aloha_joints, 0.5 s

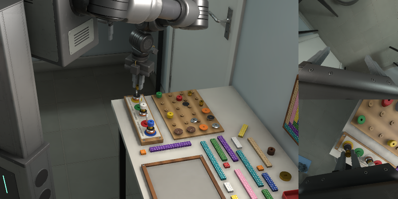R joints 69 21 -107 94 -64 -20 -19, 445 -141 97, 0 5 -100, -1 -100 -5, 17. L joints 38 -6 -6 65 -3 -103 11, 633 173 170, 0 0 -100, 0 100 0, 110. Torso joints 887. Camera -801 -832 1010, 73 37 -57, 48 -88 3
[0.671, -0.098, -0.105, 1.129, -0.050, -1.806, 0.193, 1.00, 1.202, 0.368, -1.859, 1.640, -1.118, -0.354, -0.337, 0.15, 0.887]

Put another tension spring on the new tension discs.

[0.670, -0.098, -0.104, 1.129, -0.051, -1.805, 0.192, 1.00, 1.199, 0.358, -1.857, 1.638, -1.119, -0.358, -0.331, 0.00, 0.888]
